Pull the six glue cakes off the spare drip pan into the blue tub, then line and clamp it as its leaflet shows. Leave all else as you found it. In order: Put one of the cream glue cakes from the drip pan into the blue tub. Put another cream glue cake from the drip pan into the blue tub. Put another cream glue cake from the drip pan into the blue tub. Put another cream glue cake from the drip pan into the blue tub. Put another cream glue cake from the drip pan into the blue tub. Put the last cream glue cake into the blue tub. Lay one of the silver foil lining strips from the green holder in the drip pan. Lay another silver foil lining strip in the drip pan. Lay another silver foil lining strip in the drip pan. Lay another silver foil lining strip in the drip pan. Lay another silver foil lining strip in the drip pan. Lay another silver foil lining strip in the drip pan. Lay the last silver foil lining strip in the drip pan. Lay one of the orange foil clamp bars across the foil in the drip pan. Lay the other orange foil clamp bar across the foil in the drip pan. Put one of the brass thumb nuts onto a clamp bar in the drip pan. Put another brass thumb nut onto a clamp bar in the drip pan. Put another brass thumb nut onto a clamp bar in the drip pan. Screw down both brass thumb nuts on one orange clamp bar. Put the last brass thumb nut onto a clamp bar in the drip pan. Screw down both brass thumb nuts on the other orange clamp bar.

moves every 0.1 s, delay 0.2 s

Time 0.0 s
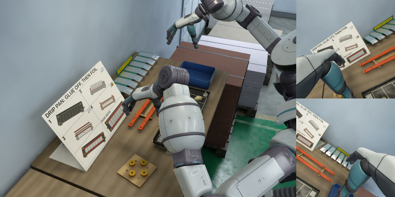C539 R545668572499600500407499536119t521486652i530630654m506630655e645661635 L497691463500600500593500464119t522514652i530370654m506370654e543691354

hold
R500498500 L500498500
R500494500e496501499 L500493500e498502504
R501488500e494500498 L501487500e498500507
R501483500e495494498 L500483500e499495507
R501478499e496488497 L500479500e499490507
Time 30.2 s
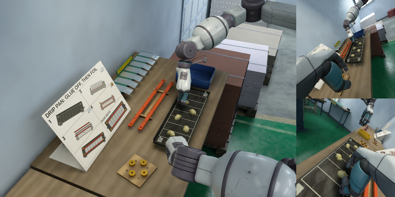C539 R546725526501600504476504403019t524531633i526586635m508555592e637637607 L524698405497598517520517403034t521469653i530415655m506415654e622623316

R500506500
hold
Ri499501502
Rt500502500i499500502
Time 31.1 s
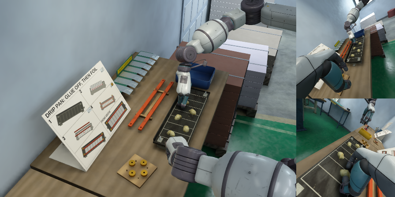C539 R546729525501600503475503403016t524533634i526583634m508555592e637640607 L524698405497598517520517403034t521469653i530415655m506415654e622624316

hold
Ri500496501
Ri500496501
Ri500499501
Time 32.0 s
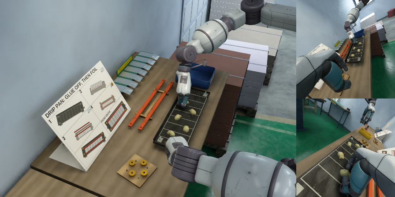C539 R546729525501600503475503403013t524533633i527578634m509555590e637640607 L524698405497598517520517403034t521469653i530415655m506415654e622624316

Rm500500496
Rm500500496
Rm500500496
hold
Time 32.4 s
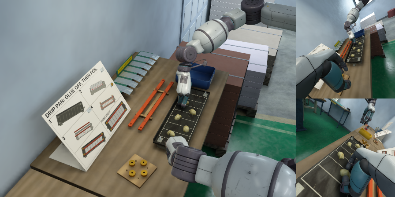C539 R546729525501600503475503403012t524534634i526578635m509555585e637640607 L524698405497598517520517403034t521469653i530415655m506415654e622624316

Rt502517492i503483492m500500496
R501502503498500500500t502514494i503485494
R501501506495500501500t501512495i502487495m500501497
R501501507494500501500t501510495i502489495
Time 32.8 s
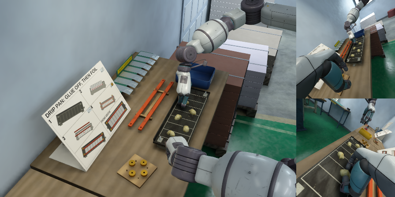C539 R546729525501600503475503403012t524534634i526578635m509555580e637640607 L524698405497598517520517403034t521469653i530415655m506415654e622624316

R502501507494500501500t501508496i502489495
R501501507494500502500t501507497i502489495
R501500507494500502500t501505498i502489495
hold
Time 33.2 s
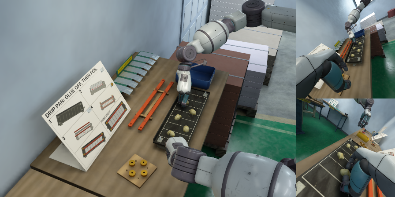C539 R546729526499600494476494403012t524536633i526580636m509556578e641645610 L524698405497598517520517404034t521469653i530415655m506415654e622623315

Rt501503499i502489495
hold
hold
R501500506497500500500
R501499507495500501500t500502500
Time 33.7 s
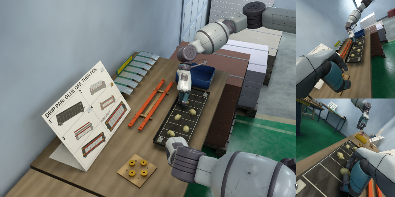C539 R546729526497599490476490404011t524537632i526581637m509556578e643648611 L524698405497598517520517404034t521469653i530415655m506415654e622623316

Re506503504
Rt500501500
R501500505
Ri501490495
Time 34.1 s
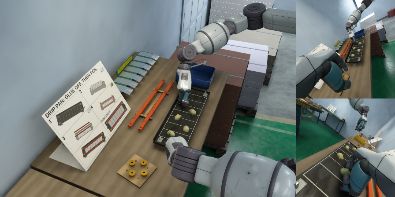C539 R546729527496599486476486404011t524537633i526581637m509556578e645650612 L524698405497598517520517403034t521469653i530415655m506415654e622623316

Rt501505498i501491496
R500498500
R500493500
R500483500
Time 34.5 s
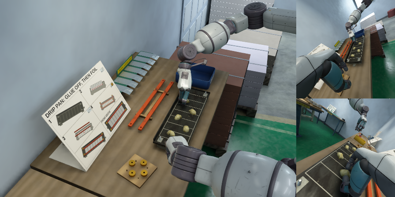C539 R546728528496599486476486404013t524534634i526578636m509556578e645650612 L524698406497598517520517403034t521469653i530415655m506415654e621624316

R500473502e503485505
R502471513500501500500e507482509
R504475526501502499500e514484513
R506486540502505498500e521488516
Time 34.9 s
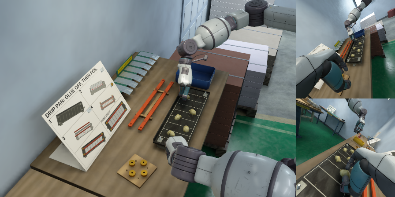C539 R546720529496599486476485404013t524534634i526578636m509556578e646646614 L524698405497598517520517403034t521469653i530415655m506415654e622623316

R506495547503509498500e524489517
R507500551503510498500e526490517
R508500551504510498500e525490516
R507500550504510498500e525490515
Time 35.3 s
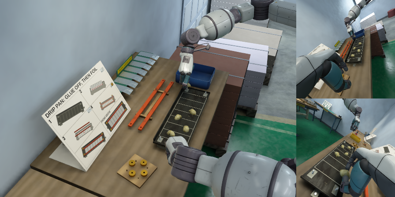C539 R549715547497599490466489407013t524534634i526578636m509556578e654640620 L524698405497598517520517403034t521469653i530415655m506415654e622623316

R507500549504510498500e522491513
R507499550504510498500e523491512
R507500551505510498500e521492510
R507500551505510498500e519492509
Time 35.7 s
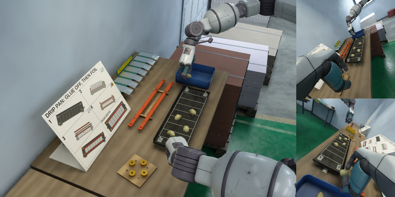C539 R553715569499600495452495412013t524534634i526578636m509556578e665636626 L524698405497598517520517404034t521469653i530415655m506415654e622623316

R506502549504510498500e518493508
R505510538503508498500
R503519526503505499500
R502532513
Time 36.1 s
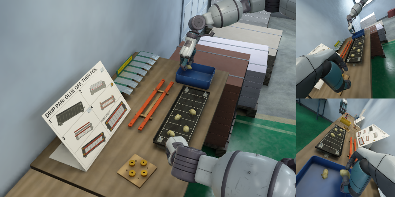C539 R556716590501600501439502421013t524534634i526578636m509556578e674633631 L524698405497598517520517403034t521469653i530415655m506415654e622623316

R501539504501501500500e496516497
R500537500e494514496
R499528499e495512497
R501518499e498508499
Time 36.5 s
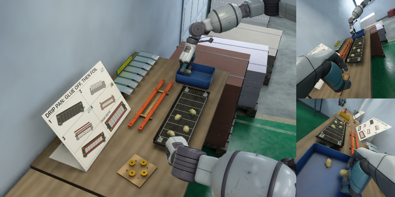C539 R557730596503600502437504423013t524534634i526578636m509556578e674639630 L524698405497598517520517403034t521469653i530415655m506415654e622624316

hold
hold
hold
Rt500504498i501494496
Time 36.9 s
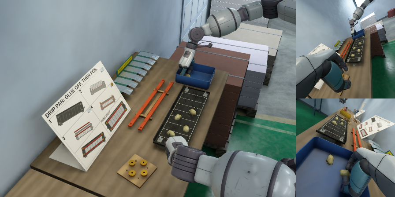C539 R557735595502600503437504423013t524534634i526578636m509556578e673642630 L524698405497598517520517403034t521469653i530415655m506415654e622623316

Rt500501499i500498499
Rt500499500i500501500
hold
Rt500498500i500501500
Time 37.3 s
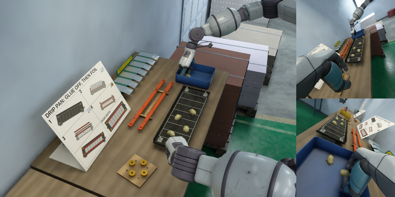C539 R557736595502600503437504423013t524534634i526578635m509556578e673642630 L524698405497598517520517403034t521469653i530415655m506415654e622623316

Rt500498500i500503500m500499502
Ri499505500m500499507
hold
Rt500501499m500500507
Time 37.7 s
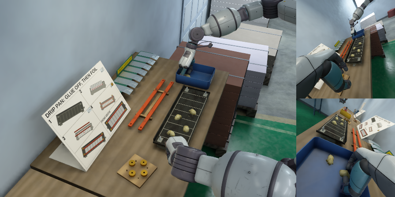C539 R557735595502600503437504423016t524532634i526581636m509555579e673642630 L524698405497598517520517403034t521469653i530415655m506415654e622623316

Rm500500507
hold
hold
R500477500t500498500i500503499
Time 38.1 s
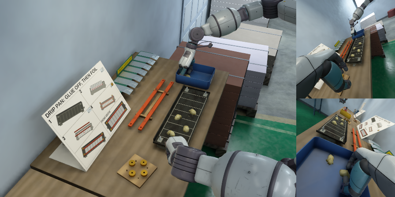C539 R557735595502600503437504423017t524532633i525584636m509555589e673642630 L524698405497598517520517403034t521469653i530415655m506415654e622623316

R500455499m500500502e507479504
R499447497e507474504
R500456489e503478502
R498475473500502499500i500499500e497484499
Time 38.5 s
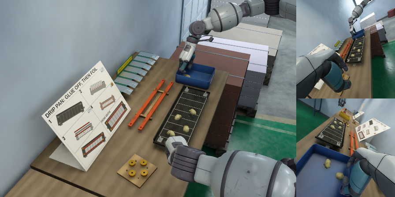C539 R557723595502600503437503423020t524530633i525586635m509555592e675637631 L524698406497598517520517403034t521469653i530415655m506415654e622623316

R496491458500504499500e491488496
R496503449500505500500e486491494
R496503446500505500500e484490493
R496501446500505500500e481488491
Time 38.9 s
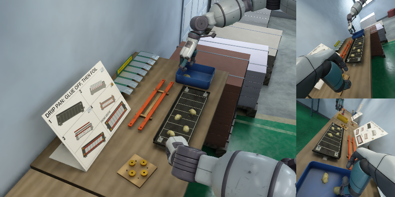C539 R556714582503600503434504425020t524530633i525586635m509555593e674630630 L524698405497598517520517403034t521469653i530415655m506415654e622624316

R497502446500505500500e478488489
R497502447499505501500e476486487
R497503447499504501500e473486484
R497502447500504501500
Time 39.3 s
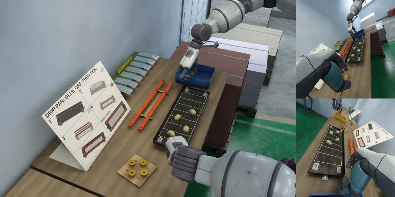C539 R554715558503600503428504431019t524530633i525586635m509555593e665625626 L524698405497599517520517403034t521469653i530415655m506415654e621624316

R497502446500505500500
R497503446500505500500e468490477
R496502447500505501500e468491475
R496502447500505501500e469494474
